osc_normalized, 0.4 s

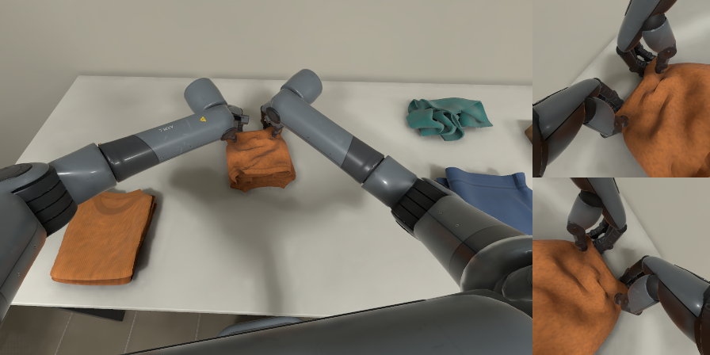R 664 -119 822, -9 -4 -100, 92 39 -10, 4, tips 18 42 121, 25 62 125, 6 62 125, -13 55 122. L 663 0 822, -10 3 -99, -92 38 10, 4, tips 18 -41 121, 25 -62 125, 6 -61 125, -13 -54 122. Base. Head -9 56. Camera 120 -11 1401, 55 -9 -83, -16 -99 0

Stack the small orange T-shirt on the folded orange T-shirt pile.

[-0.050, -0.003, 0.203, -0.002, -0.065, 0.003, 1.00, 0.000, 0.000, 0.000, 0.000, -0.009, -0.004, 0.000, 0.000, 0.000, 0.000, 0.000, 0.000, -0.047, 0.002, 0.197, 0.004, -0.068, -0.003, 1.00, 0.000, 0.000, 0.000, 0.000, 0.000, 0.000, 0.000, 0.000, 0.000, 0.000, 0.000, 0.000, 0.000, 0.000, 0.000, 0.000, 0.000]
